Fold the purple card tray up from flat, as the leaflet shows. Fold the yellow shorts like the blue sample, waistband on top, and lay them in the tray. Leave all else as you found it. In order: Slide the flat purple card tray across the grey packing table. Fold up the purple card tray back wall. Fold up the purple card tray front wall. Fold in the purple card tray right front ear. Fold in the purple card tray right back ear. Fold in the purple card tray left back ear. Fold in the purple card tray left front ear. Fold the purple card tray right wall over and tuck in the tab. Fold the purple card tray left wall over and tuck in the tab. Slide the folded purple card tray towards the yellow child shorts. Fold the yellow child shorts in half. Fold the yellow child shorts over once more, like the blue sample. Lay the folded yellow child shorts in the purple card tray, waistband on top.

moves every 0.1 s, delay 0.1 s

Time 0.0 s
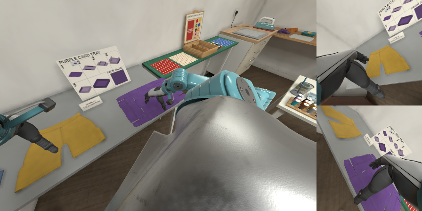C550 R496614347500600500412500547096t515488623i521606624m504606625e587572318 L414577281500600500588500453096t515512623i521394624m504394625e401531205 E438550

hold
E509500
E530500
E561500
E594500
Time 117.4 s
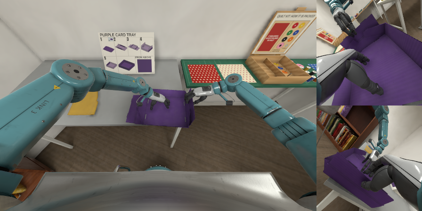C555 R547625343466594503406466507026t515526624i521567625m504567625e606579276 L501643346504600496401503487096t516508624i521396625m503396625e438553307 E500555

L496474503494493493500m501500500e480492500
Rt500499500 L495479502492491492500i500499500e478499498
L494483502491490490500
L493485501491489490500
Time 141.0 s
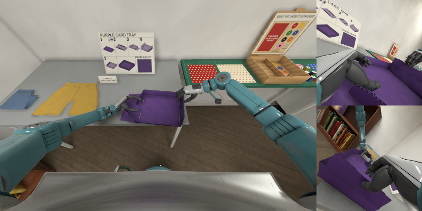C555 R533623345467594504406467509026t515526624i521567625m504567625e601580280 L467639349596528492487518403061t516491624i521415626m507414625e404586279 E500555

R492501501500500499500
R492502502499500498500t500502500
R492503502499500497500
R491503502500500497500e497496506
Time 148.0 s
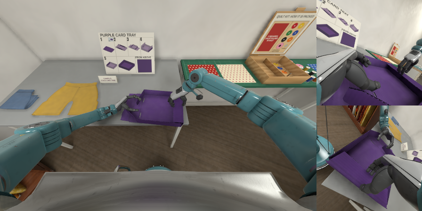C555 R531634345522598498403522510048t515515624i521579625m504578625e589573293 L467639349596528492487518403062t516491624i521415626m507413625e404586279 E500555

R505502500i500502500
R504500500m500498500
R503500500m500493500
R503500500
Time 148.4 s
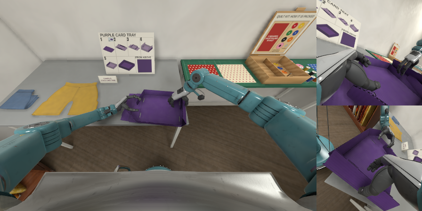C555 R533634345522597498403522510063t515509624i521585625m504590625e590573292 L467639349596528492487518403062t516491624i521415626m507413625e404586279 E500555

R503500501
R503500501m500498500
R502501501500500501500t500502500
R501502500500500503500
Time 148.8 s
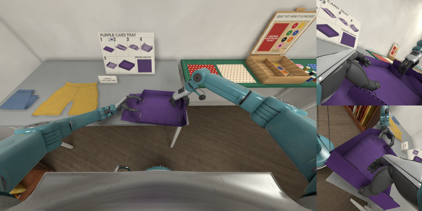C555 R534634345522598498403522510060t515509624i521584625m504584625e591573292 L467639349596528492487518403062t516491624i521415626m507413625e404586279 E500555

R501504500501501506500
R502507500501500509500
R503509500501500511500
R503510501501500512500
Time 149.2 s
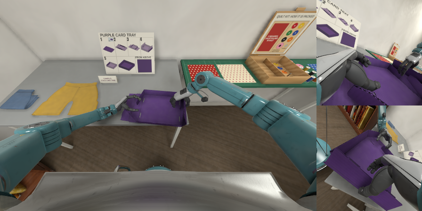C555 R534636345510599499401510511061t515508624i521584625m504584625e594576289 L467639349596528492487518403062t516491624i521415626m507413625e404586279 E500555

R502511500501500511500t500503501
R501510500501500508500t500505501
R501506500
R500502501500500502500
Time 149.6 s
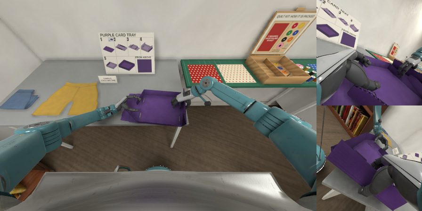C555 R535640345499600500401499511060t515509625i521584625m504584625e595579286 L467639349596528492487518403062t516491624i521415626m507413625e404586279 E500555

hold
hold
R508499499t500499500i500497500m500497501e507495499
R516496498t500498499i500492500m500492500
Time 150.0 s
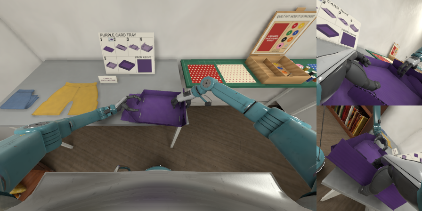C555 R536640344498600500401498511058t515510625i521584626m504583625e596578285 L467639349596528492487518403062t516491624i521415626m507413625e404586279 E500555

R514487500t500501499i500499500m500499500
R505479500500500501500t501513498i499493499m500497499
R501475501t500502500i500498500m500498500
R501475501500500501500t500504500i500495500m500495500
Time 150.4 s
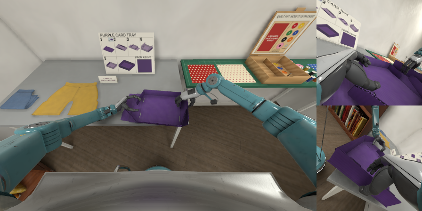C555 R539633344497600501401497511048t515516624i521578625m504579625e600576284 L467639349596528492487518403062t516491624i521415626m507413625e404586279 E500555

R502478500500500502500t500503500i500497500m500496500
R503482500500500503500t500510499i500494499m500498499
R503485501500500504500t501522496i500487497m500495498
R504486501500500504500t500501500i500500501m500499500
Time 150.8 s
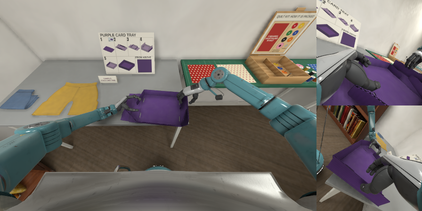C555 R540624344494600501401494511037t515522624i521572625m504575624e603573284 L467639349596528492487518403062t516491624i521415626m507413625e404586279 E500555

R511492499500500506500t500503500i500498500m500497500
R518498498501500508500t499490502i500507501m500501501
R517505499501500507500m500501501
R512509500500500505500i500504501
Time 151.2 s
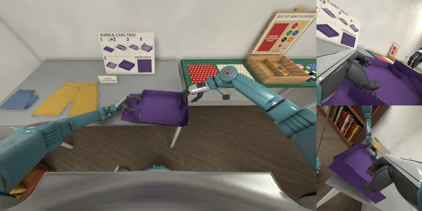C555 R546622343484599502402483511035t515523624i521572625m504573625e607573279 L467639349596528492487518403062t516491624i521415626m507413625e404586279 E500555

R509511500500500503500
R508511500500500503500
R504512500
R498513500
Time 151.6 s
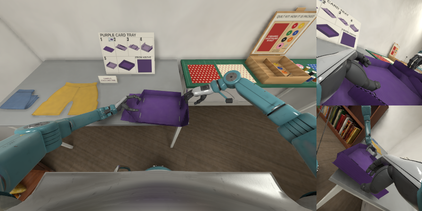C555 R549626343479598502403479511038t515521624i521574626m504574625e607576278 L467639349596528492487518403062t516491624i521415626m507413625e404586279 E500555

R492509501500500499500
R489504502
R488500502500500498500
R488500502
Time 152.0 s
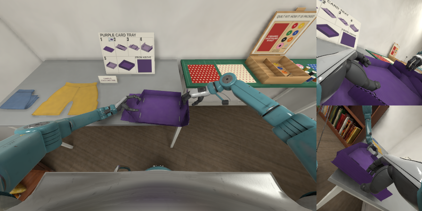C555 R545628343481598502402481511038t515521624i521574626m504574625e605577279 L467639349596528492487518403062t516491624i521415626m507413625e404586279 E500555

R488501502500500498500
R488501502
R489502502500500498500e496498506
R490504502500500498500
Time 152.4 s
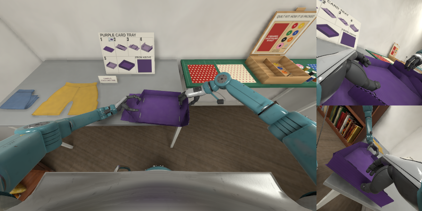C555 R540629344483599502402483511038t515520624i521574626m504574625e603577281 L467639349596528492487518403062t516491624i521415626m507413625e404586279 E500555

R491505501500500498500
R491505501500500498500t501500500
R491505502499500497500
R490505502
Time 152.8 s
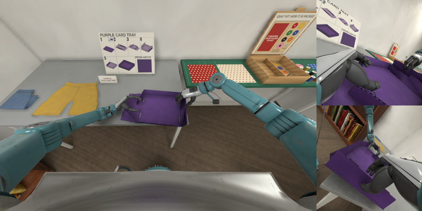C555 R537630344486599502402486511039t515519624i521574626m504574625e601577282 L467639349596528492487518403062t516491624i521415626m507413625e404586279 E500555

R492506501500500497500
R495507501500500496500
R495508501499500495500
R495509501499500495500t500502501
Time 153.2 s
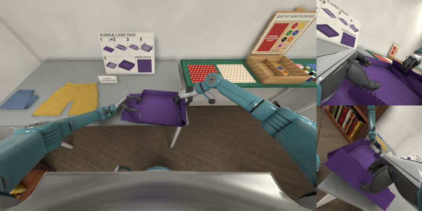C555 R534632345491600501401491511040t515519624i521574626m504574625e599577284 L467639349596528492487518403062t516491624i521415626m507413625e404586279 E500555

R497509500499500496500
R499510500500500497500
R499511500500500497500
R499511500499499497500t500505500
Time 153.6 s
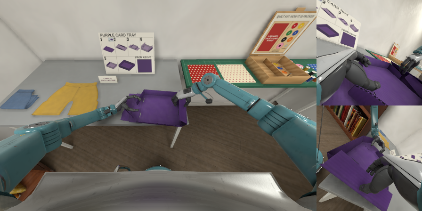C555 R534634345498600501401498511043t515516625i521574626m504574625e597576286 L467639349596528492487518403062t516491624i521415626m507413625e404586279 E500555

R498509500t500508499
Rt500510499
R499506500500500501500t500512499
Rt500513498
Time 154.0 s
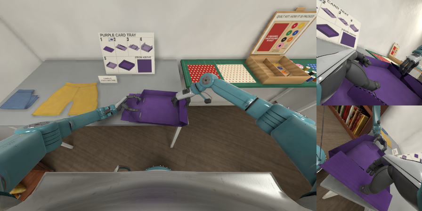C555 R534635345501600500401501511045t515513625i521574626m504574625e596576287 L467639349596528492487518403062t516491624i521415626m507413625e404586279 E500555

R498506500t500514498
R498505500t499510498i500504500m500504500
R501501500500500506500t499503499i500510500m500510500
R505497500500500510500t499496500i500515500m500515500
